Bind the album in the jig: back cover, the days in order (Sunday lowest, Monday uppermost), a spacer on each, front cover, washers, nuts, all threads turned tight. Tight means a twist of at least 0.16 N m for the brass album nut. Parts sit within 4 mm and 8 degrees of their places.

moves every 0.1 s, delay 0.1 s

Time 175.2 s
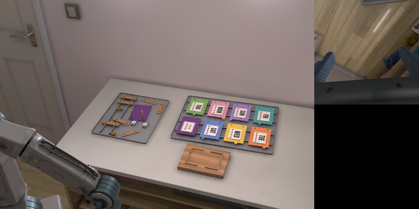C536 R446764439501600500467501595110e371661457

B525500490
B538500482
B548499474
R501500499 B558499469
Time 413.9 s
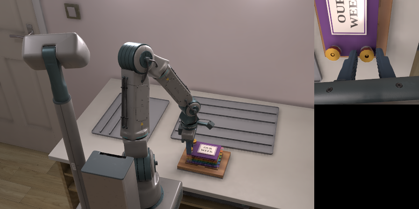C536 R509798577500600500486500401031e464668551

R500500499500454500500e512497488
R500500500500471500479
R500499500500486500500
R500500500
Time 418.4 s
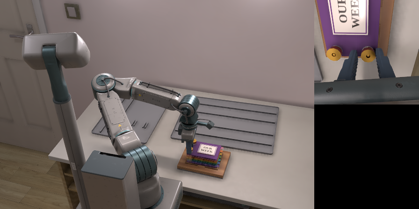C536 R509798578501600499475500403030e424729601

R500500498501458500500e503484495
R500499500501442500500
R500499500500438499500e502480492
R501500499500438499500
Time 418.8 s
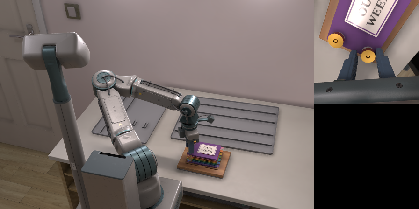C536 R509798577500600500522500402030e425725599

R500501499500439499500e503479491
R500500500501439500500e504477491
R500499500501438500500
R500499500501438500500e505476489
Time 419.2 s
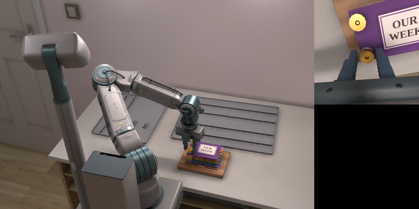C536 R509798577500600500592500462030e426716596

R500500500500438499500
R500501500500438499500
R500500500501438500500e508473485
R500499500501439500500
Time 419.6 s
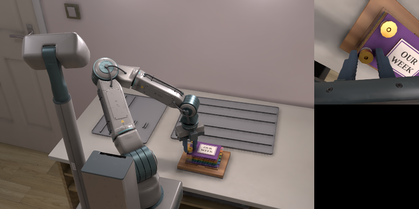C536 R509798577500600500589500545030e429706591

R500500500501439500500e510474484
R500500500501438499500
R500500499500438499500e512474481
R500499500500438500500
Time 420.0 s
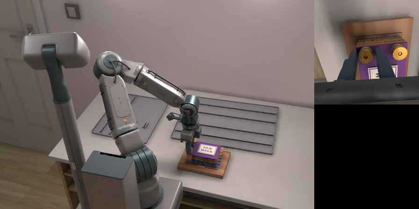C536 R509798577500600500525500597030e434695585

R500500500500438500500e515475478
R500500500501439500500
R500500499501439500500e518476475
R500499500501438500500
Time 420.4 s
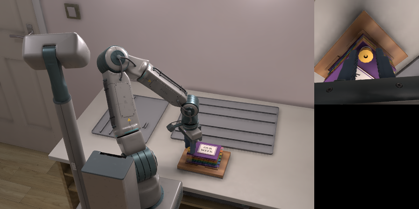C536 R509798577500600500443500582030e440684576

R500500500501438500500e520479475
R500500500501439499500
R500500499500439499500
R500499500500438499500e519485476
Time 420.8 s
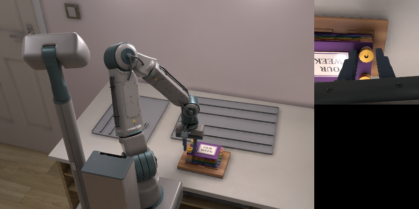C536 R509798577500600500401500511030e450675566

R500499500500438500500
R500500500501439500500e518490480
R500500499501439500500
R500500499501439500500
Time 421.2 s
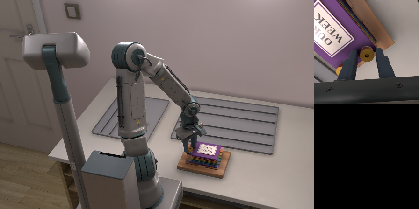C536 R509798577500600500426500432030e458670557

R500500500500439500500e514494485
R501500500500439500500
R500500500501439500500e516495483
R500499499501451500500e516495482
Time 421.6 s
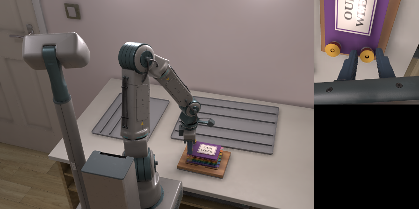C536 R509798577500600500503500400030e465668551

R501499499501467500479
R500500500500484500500
R500500500500494500500
hold
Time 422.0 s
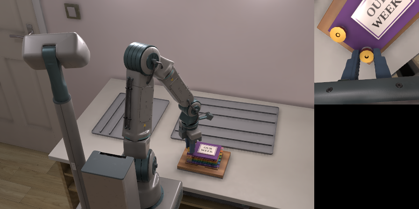C536 R509798577500600500543500410022e469666547

R500500500
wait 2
R500500500500524500500e503500497
R500500500499549500500
R500501500499562500500
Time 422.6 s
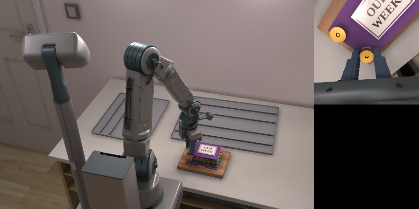C536 R509798577500600500534500406022e470666546

R499501500499563500500
R499501500499563500500
R499501500499563501500e488504513
R499501500499563501500
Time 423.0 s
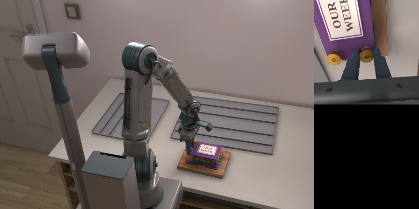C536 R509798577501600500450501413022e467667548

R499501500499563501500
R499501500499563501500e486506518
R499501501499563501500
R499501501499563501500
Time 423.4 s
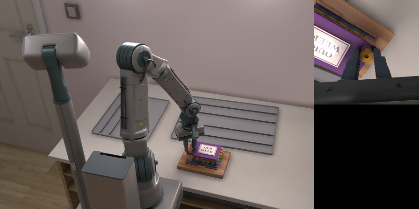C536 R509798577501600500402501482022e462668553

R499501501499563501500e483510522
R499501501499563501500
R499501501500563501500e479515526
R499501501500563500500
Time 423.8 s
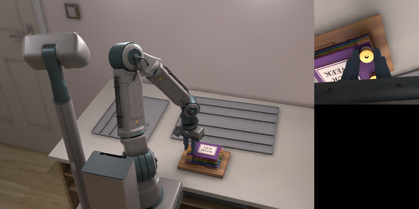C536 R509798577500600500423500564022e454672561

R499501502499563500500
R500501502499563501500e479522529
R500502501500563501500
R500502501499562500500
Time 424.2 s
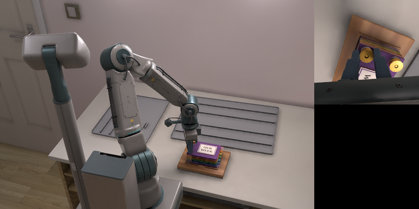C536 R509798577500600500500500600022e444679571

R500502501499562500500e481528528
R501502501499563501500
R500502501499563501500e485531526
R500501501499563501500
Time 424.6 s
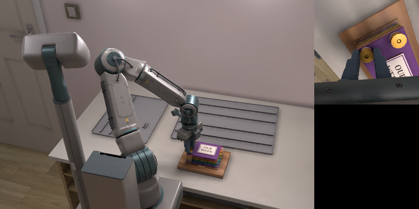C536 R509798577500600500576500564022e436690581

R500501501499563501500
R500502501500563501500e490529520
R500502501499563501500
R500502501499563501500
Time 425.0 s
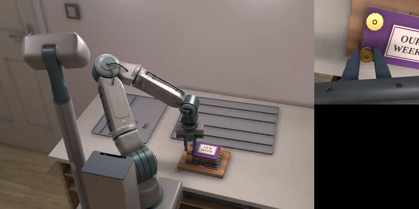C536 R509798577500600500599500483022e430701588

R500501501500563501500e494527516
R500501501500561500500
R500501501500558501500e495532516
R500501501500549501500
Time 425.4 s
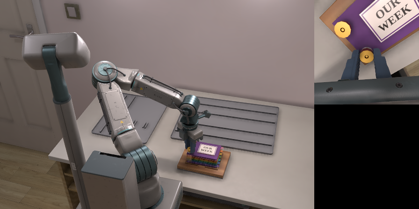C536 R509798577501600500551500414022e427712594

R500502501500538501500e497522510
R500502501500532501500
R500502501500530501510e500523509
R500501501500522500508e497532511
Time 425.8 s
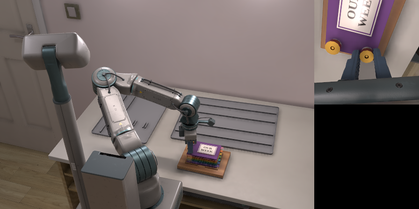C536 R509798577500600500495500400022e425721598

R500501501500511500500
hold
hold
R500501500500485500500
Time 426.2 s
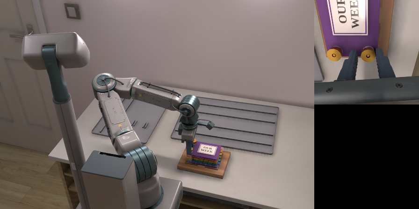C536 R509798577500600500475500403030e425729601

R500500500500462500500e502487496
R500499499500445500500
R500500499500439499500e502480492
R500500500501438499500
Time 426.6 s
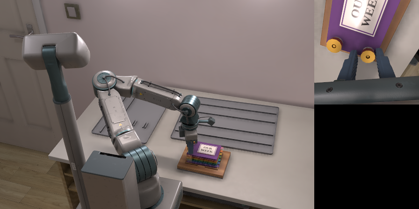C536 R509798577500600500517500402030e425724599

R500500501501438499500e502479491
R500500500501438500500
R500500500500438499500e503478490
R500499500501439499500
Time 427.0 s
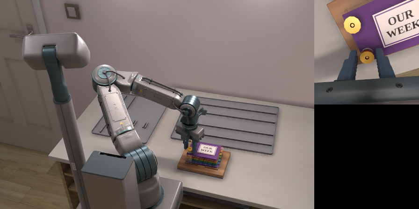C536 R509798577500600500586500449030e426715596

R500500500500439499500e505477488
R499500500500438500500
R500500500500438500500e507476486
R500500500501438500500
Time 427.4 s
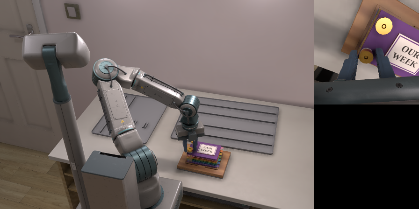C536 R509798577500600500595500531030e429705591

R500500500501438500500e510475483
R499500500501438500500
R500500499501439499500e512474480
R500499499501439499500
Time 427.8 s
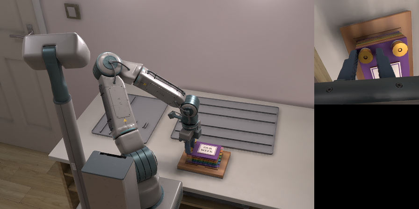C536 R509798577500600500539500592030e434695584

R500499499500439500500
R500500500500438500500e517475477
R500500500501438500500
R500500500501438500500e519478475
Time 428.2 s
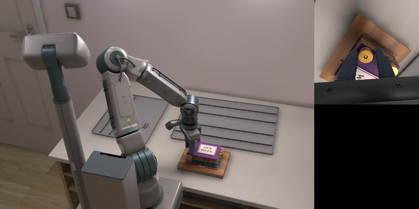C536 R509798577500600500456500590030e441684576

R500500499501439500500
R500500499500439499500e520482476
R500499500501438499500
R500499500501438500500e519486477
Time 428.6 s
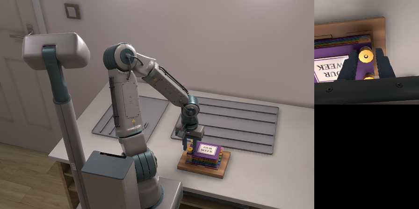C536 R509799577500600500407500536030e450675566

R500500499501439500500
R500500499500439500500
R500500500500439499500e516491482
R501500500501438500500
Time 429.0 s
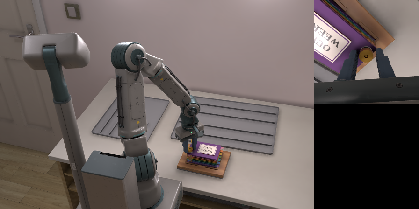C536 R509798577500600500417500444030e458670557

R500500500501438500500e514494486
R501499499501439500500
R500500500500439500500
R500500500500449500500e516496483
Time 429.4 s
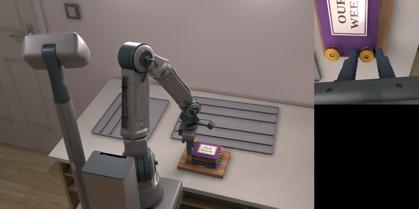C536 R509798577500600500488500401030e465668551

R500500500500464500479
R500499500501481500500e509497488
R499500500501492500500
R500500500
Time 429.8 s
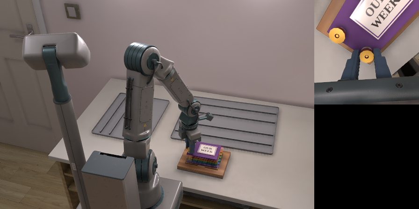C536 R509798577500600500541500409023e470666547

R500500500500500500500
hold
hold
R500500500500504500500
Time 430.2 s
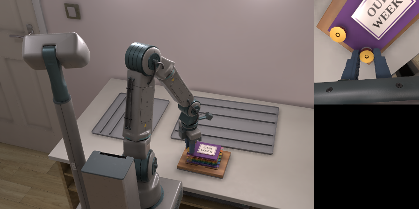C536 R509798577500600500543500410023e470666546

R500500500500524500500e501500499
R500500500500545500500
R500501500500558500500
R499501500500560500500
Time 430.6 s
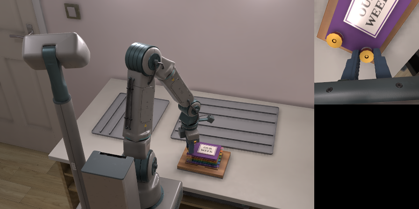C536 R509798577500600500514500401023e470666546

R499501500499560500500e490502511
R499501500499560500500
R499501500499561500500
R499502500499561501500e488505516
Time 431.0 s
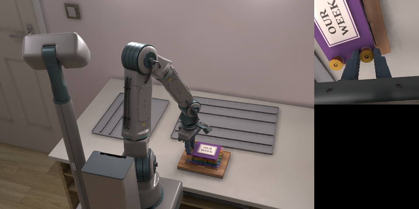C536 R509798577500600500436501423023e467667549

R499502500499560501500
R499502500499560501500
R499502500499560501500e485508520
R499502501499560501500
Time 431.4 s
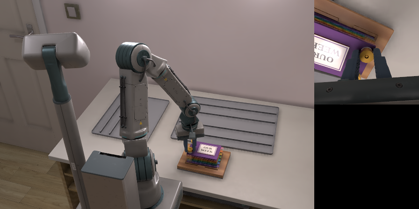C536 R509798577501600500400501496023e462669554

R499503501499561501500
R499503501499561501500e482514525
R499503501499560501500
R499503501499560501500e480518528
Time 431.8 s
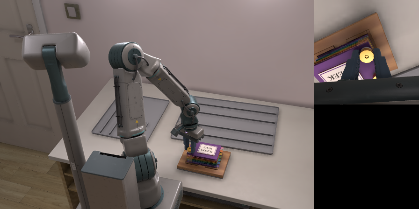C536 R509798577500600500430500572023e454672562

R499503501500561501500
R500504501499561500500e479523529
R500504501499560500500e480525530
R500504501499560500500e481527530
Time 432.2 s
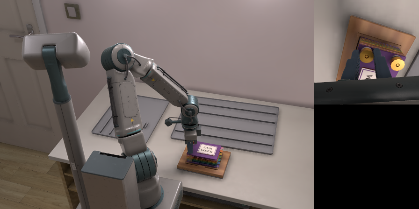C536 R509798577500600500507500600022e445679571

R500504501499561501500e483527528
R500504501499561501500e484529526
R500504501499561501500e485529525
R500504501499561500500e487529523
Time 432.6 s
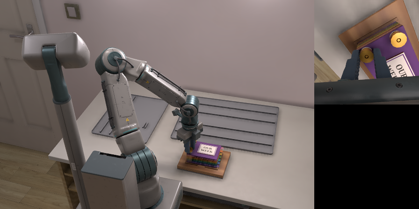C536 R509798577500600500578500562022e437689580

R500505501499561500500e488529522
R500505501499561501500e490529520
R500505500499560501500e492529519
R500504500500556501500e494526516
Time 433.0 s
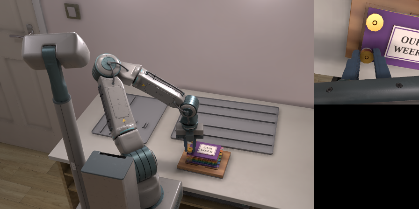C536 R509799577500600500599500483021e431700588

R499504500500538501500
hold
hold
hold
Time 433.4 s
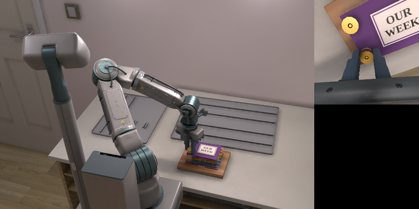C536 R509799577501600500576500435021e429707592

R499504500500519501500
R499504500499538501500
R499504500499549501500e497522512
R499504500500549501500e497523512
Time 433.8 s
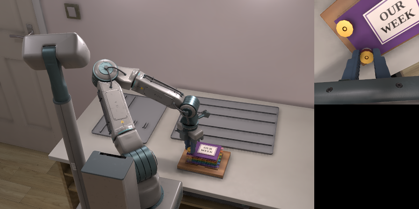C536 R509799577501600500558500419021e428709593

R499504500500549501500
R499504500500547501500
R499504500500531501500
R499504500500514501500
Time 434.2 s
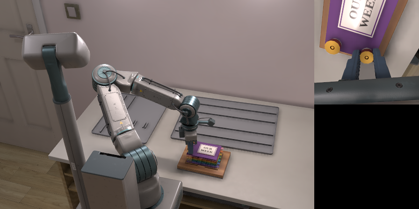C536 R509799577501600500496500400021e426717596

hold
hold
R499504500500506501500e500511505
R499504500500510501500e498534513
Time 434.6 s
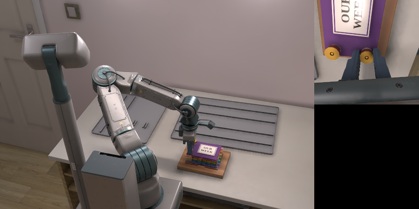C536 R509799577501600500484500401021e426718597

R499502501500508501500e499536513
R499500501500504501510
R499500500500501501509
hold
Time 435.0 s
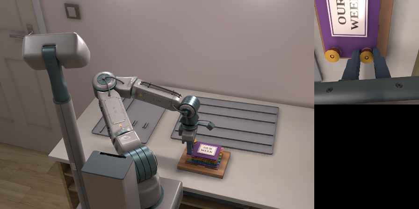C536 R509799577500600500475500403030e425727600

hold
R500500500500497500500e500503501
R500500500500478500500e500496499
R500500501500457499500
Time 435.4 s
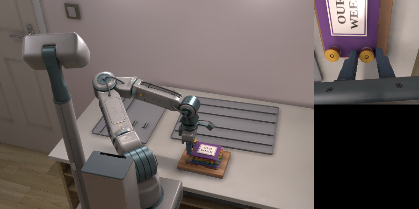C536 R509799577500600500476500403030e425728601

R499500501501444499500e499482493
R499500500501442500500
R499500500500442500500
R500500500500444499500e502479491
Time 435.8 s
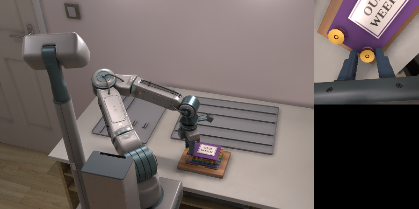C536 R509799577500600500542500409030e425722598

R499500499501456499500
R499500499501471500479
R500500500500486500500
hold
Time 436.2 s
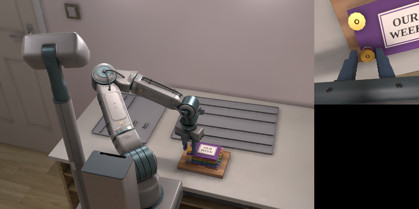C536 R509799577500600500587500450023e426714595

hold
hold
hold
R500502501500521501500e499512506
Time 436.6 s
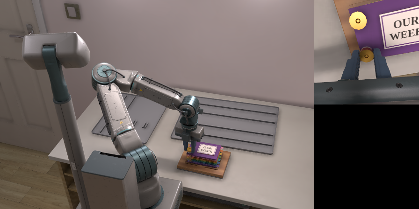C536 R509799577500600500589500454022e426714595

R499504501500538501500
R499504501500533501500
R499504501500516500500
hold
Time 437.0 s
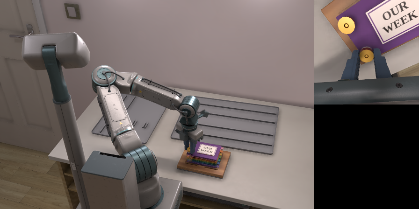C536 R509799577500600500568500427022e426718597

hold
R499504501500515501500
R499505501500526501500
R499505501500523501500
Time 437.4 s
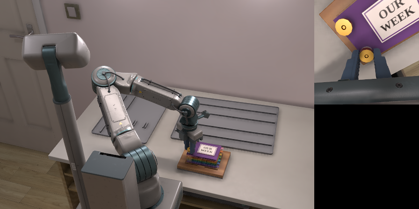C536 R509799577501600500559500419022e425719597

hold
hold
hold
R499503501
R499502501500502501510e500505502
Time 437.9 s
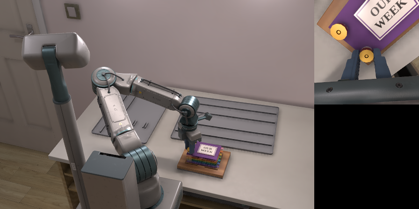C536 R509799577501600500547500412022e425720598

R499501501500502501509
R500501501500501500500
hold
R500498500
